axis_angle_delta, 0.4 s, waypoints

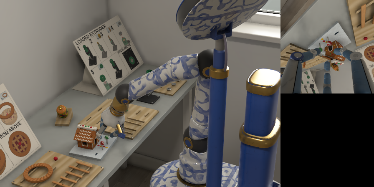R 418 83 82, 50 -13 -86, 81 43 40, 42, tips 0 -29 147, 25 15 146, -25 15 147. Base. Camera -475 1357 1085, 44 -76 -48, -88 -48 -4

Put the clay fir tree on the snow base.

position: 3.8 -14.3 -0.3; rotation: 0.53 0.82 0.22 16.3; gripper: 4.2; thumb: 0.0 0.0 0.0; index: 0.0 0.0 0.0; middle: 0.0 0.0 0.0
base: 0.0 0.0 0.0
